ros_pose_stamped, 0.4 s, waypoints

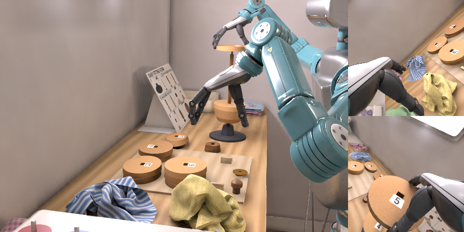R 458 -489 1165, -4 26 -97, 94 35 5, 96, tips 15 -23 117, 22 117 118, 5 113 121. L 409 320 1052, 0 0 -100, -100 0 0, 96, tips 15 12 123, 21 -106 124, 4 -106 125. Base. Camera 313 1260 1289, 21 -95 -24, -98 -22 2
right_pose: {position: {x: 0.4584, y: -0.4894, z: 1.1646}, orientation: {x: -0.563, y: -0.816, z: -0.094, w: 0.091}}
right_gripper: {position: 0.0960}
right_thumb: {thumb_x: 0.0151, thumb_y: -0.0231, thumb_z: 0.1170}
right_index: {index_x: 0.0216, index_y: 0.1168, index_z: 0.1180}
right_middle: {middle_x: 0.0048, middle_y: 0.1134, middle_z: 0.1208}
left_pose: {position: {x: 0.4092, y: 0.3196, z: 1.0522}, orientation: {x: 0.707, y: -0.707, z: 0.000, w: 0.000}}
left_gripper: {position: 0.0960}
left_thumb: {thumb_x: 0.0152, thumb_y: 0.0120, thumb_z: 0.1231}
left_index: {index_x: 0.0212, index_y: -0.1057, index_z: 0.1242}
left_middle: {middle_x: 0.0041, middle_y: -0.1062, middle_z: 0.1253}
base: {forward: 0.0000, left: 0.0000, turn_left: 0.000}

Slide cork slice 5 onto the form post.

right_pose: {position: {x: 0.4583, y: -0.4896, z: 1.1580}, orientation: {x: -0.563, y: -0.816, z: -0.095, w: 0.091}}
right_thumb: {thumb_x: 0.0147, thumb_y: -0.0145, thumb_z: 0.1201}
right_index: {index_x: 0.0197, index_y: 0.0952, index_z: 0.1247}
right_middle: {middle_x: 0.0063, middle_y: 0.1064, middle_z: 0.1224}
base: {forward: 0.0000, left: -0.0001, turn_left: 0.000}
